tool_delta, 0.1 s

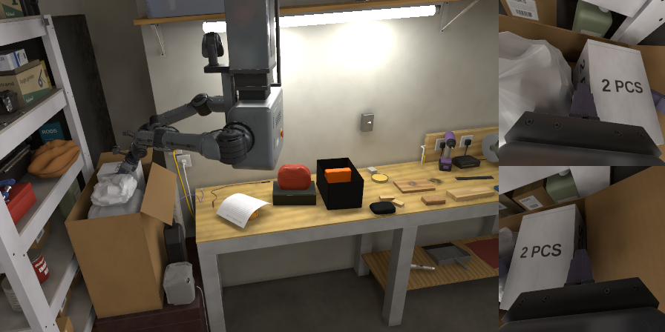R -738 791 1782, -64 71 -30, -27 15 95, 0. L -720 790 1620, -70 70 13, 3 -16 99, 0. Base. Camera 1124, -3 43 90, 100 6 0

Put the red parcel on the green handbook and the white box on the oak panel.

R505485500504500499501 L504513497497500500501 B500500500
